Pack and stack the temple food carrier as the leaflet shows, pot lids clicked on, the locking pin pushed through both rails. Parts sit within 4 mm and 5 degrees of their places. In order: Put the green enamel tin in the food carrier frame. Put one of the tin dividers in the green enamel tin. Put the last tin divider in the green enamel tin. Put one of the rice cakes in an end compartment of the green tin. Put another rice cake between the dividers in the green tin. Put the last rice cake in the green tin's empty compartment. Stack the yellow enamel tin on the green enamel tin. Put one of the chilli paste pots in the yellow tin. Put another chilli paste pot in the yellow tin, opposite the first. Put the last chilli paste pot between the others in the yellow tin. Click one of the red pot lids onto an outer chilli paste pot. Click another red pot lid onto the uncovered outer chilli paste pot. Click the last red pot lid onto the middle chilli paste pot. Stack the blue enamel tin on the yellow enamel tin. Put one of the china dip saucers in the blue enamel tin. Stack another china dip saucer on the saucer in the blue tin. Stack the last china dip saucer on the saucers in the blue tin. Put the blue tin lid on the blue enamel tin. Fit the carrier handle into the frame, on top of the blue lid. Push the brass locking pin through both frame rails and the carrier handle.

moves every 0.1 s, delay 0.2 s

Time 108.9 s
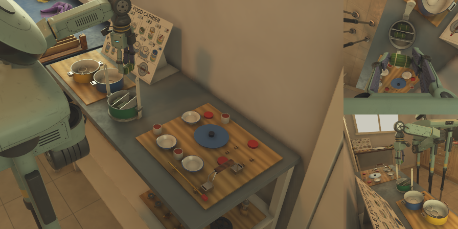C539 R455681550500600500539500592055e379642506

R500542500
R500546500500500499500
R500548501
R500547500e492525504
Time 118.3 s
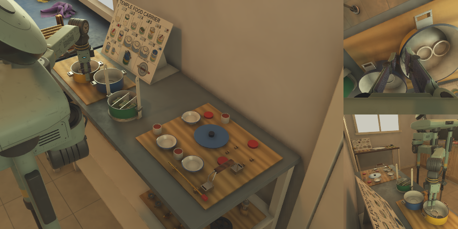C539 R401729605500600501471499596020e383669516

R500500500500500500480
hold
hold
hold
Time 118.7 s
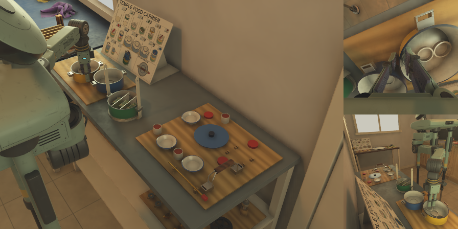C539 R401730605500600501471499596017e383669516

hold
hold
hold
hold
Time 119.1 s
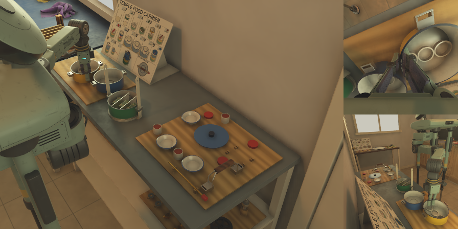C539 R401730605500600501471499596006e383669516

R500491500
R500482500
R501474500
R501472499500501500500
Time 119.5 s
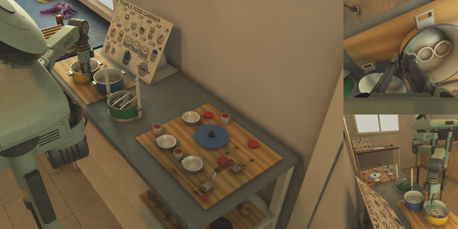C539 R401726605500600500471500596006e383667516

R502463497500503500500
R504455493500505500500
R508450486501508500500e494477493
R512451479500511500500e490478489
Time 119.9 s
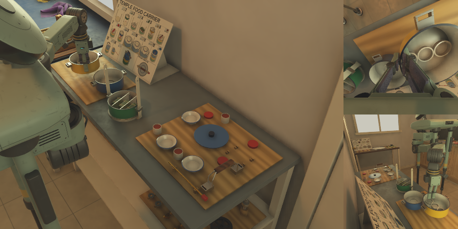C539 R402711604500600500475500597006e384660515

R515454473500515500500
R518459469500518500500
R520464465500521500500
R522466461499523500500
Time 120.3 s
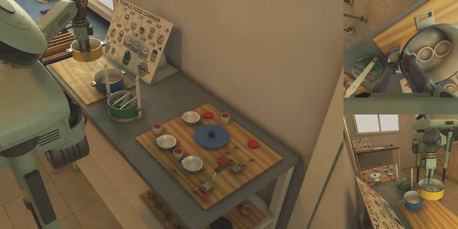C539 R408692593500600501495499600006e378651509

R523470458499524500500
R525472457499525500500
R525476457499525500500
R526478455499526499500e489497490
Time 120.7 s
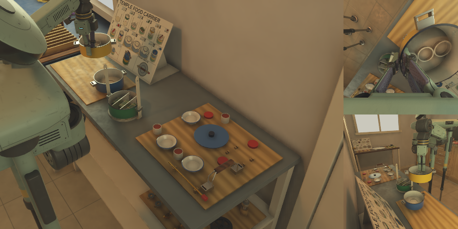C539 R418679577499600501529499596006e373643502

R526482454500527499500e489502492
R526486454500527500500e492502494
R526495455499526500500e493503495
R524504458499525499500
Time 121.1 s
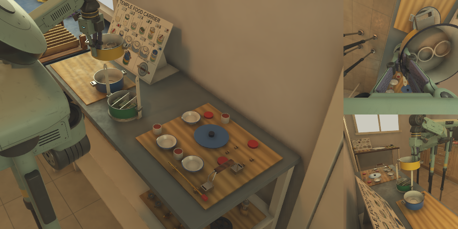C539 R429672558499600502563499578006e368642498

R516514472499517499500
R509519486499508499500
R504515495499503499500
hold
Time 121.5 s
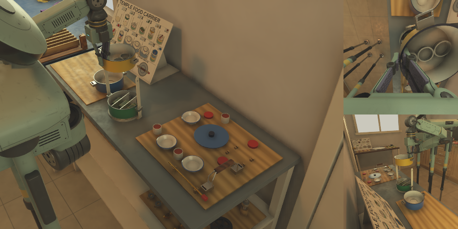C539 R436676545499600501581500559006e366645497

hold
hold
R500509500501500499500
R500518500501500498500
R500522500
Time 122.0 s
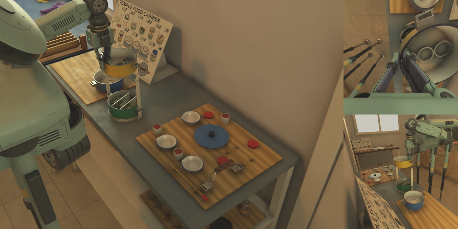C539 R437678545500600500581500559006e365647497

R500521500e495504497
R500517500e495497494
R500514499e496495494
R500512500e497500497
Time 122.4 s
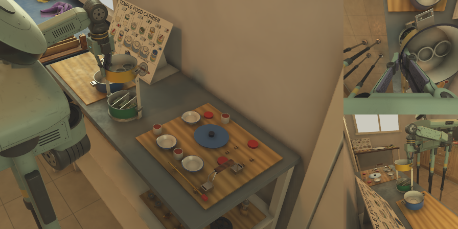C539 R437687545501600501581499559006e362649496

R500514500
R500521500
R500529500
R500535500
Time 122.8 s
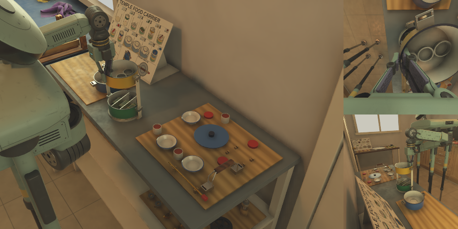C539 R437693545501600501581498558006e361651495

R500537500
R500534500
R500530500
R500522500
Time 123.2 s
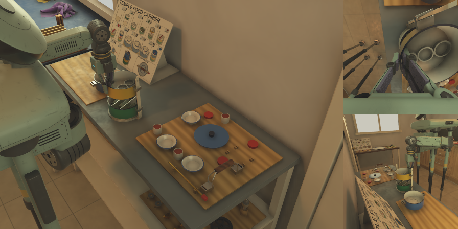C539 R437708545501600501581499558006e359658496

R500514500
R500507500
hold
hold
